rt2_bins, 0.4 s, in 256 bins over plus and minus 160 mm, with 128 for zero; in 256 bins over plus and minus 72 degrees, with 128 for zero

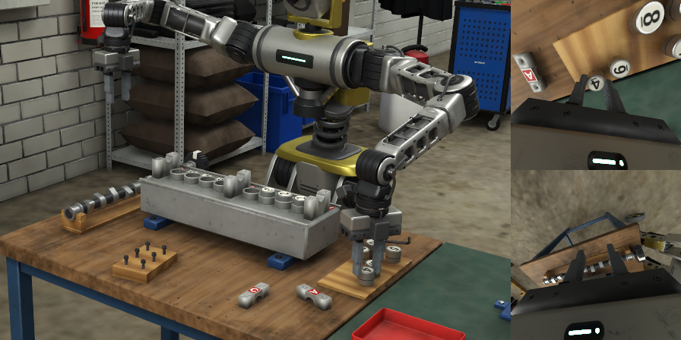R 390 -350 227, 0 0 -100, -100 0 0, 40. L 455 481 46, 0 -1 -100, -89 46 0, 32. Base. Camera 1742 1293 738, -72 -62 -31, -66 75 4

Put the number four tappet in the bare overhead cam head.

0 128 128 128 128 128 128 162 127 108 180 128 128 134 196 128 128 128
